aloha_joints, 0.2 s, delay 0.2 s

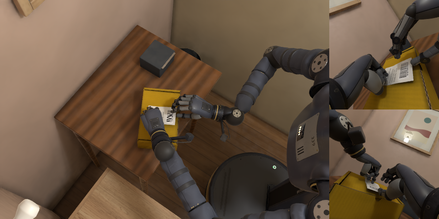R joints 21 39 -69 116 -59 -67 100, 518 -111 115, 82 8 -57, 58 -8 81, 24, tips 15 27 124, 21 66 126, 4 66 125, -13 67 122, -27 69 109. L joints 47 17 -62 76 -107 26 152, 608 -91 86, 25 -44 -86, -43 75 -51, 0, tips 21 -44 80, 17 -48 125, 6 -44 75, -10 -40 67, -23 -38 59. Torso joints 719. Base. Camera 493 411 1264, 6 -41 -91, -98 -21 3
[0.829, 0.292, -1.081, 1.328, -1.860, 0.453, 2.658, 0.00, 0.021, -0.044, 0.080, 0.017, -0.048, 0.125, 0.006, -0.044, 0.075, -0.010, -0.040, 0.067, -0.023, -0.038, 0.059, 0.373, 0.673, -1.198, 2.023, -1.038, -1.176, 1.752, 0.25, 0.015, 0.027, 0.124, 0.021, 0.066, 0.126, 0.004, 0.066, 0.125, -0.013, 0.067, 0.122, -0.027, 0.069, 0.109, 0.719, 0.000, 0.000, 0.000]

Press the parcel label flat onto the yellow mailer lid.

[0.821, 0.331, -1.058, 1.411, -1.974, 0.485, 2.792, 0.00, 0.021, -0.044, 0.080, 0.017, -0.047, 0.125, 0.006, -0.044, 0.075, -0.010, -0.040, 0.067, -0.022, -0.038, 0.059, 0.417, 0.779, -1.191, 2.098, -0.941, -1.051, 1.726, 0.15, 0.015, 0.031, 0.124, 0.021, 0.060, 0.125, 0.004, 0.061, 0.125, -0.013, 0.062, 0.122, -0.027, 0.064, 0.109, 0.719, 0.000, 0.000, 0.000]
